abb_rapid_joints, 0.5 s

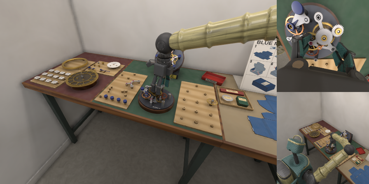R joints 129 24 58 103 -57 -72 3, 693 -9 63, 0 -1 -100, 87 -49 0, 79. Torso joints 458. Base. Camera 135 14 452, 78 14 -61, 17 -99 0
MoveAbsJ [129.3,23.8,57.5,103.3,-56.8,-71.6,2.6], vmax, fine, tool0;
g_MoveTo 78.9;
Set_torso [458.2];
Set_base [0.0,0.0,0.0];

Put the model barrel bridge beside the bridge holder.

MoveAbsJ [129.1,22.4,59.1,100.1,-55.6,-73.8,1.7], vmax, fine, tool0;
g_MoveTo 68.9;
